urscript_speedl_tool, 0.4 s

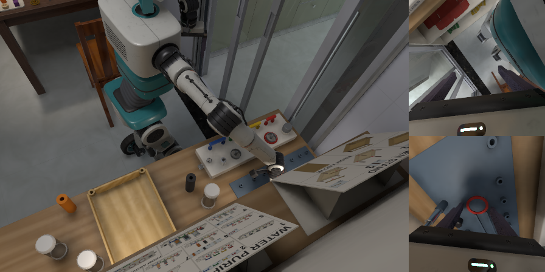R 412 1143 458, 29 96 -1, 2 0 100, 82. L 5 936 1022, 1 100 0, -100 1 -6, 128. Base. Camera 1164, 8 85 52, 100 -9 0

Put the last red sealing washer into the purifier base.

speedl(in_tool([0.000, 0.000, 0.000, 0.00, 0.01, 0.01]), a=5) # right
rq_move(136) # right
speedl(in_tool([0.000, 0.000, 0.000, 0.00, 0.00, 0.00]), a=5) # left
rq_move(0) # left
set_base([0.000, 0.000, 0.000])
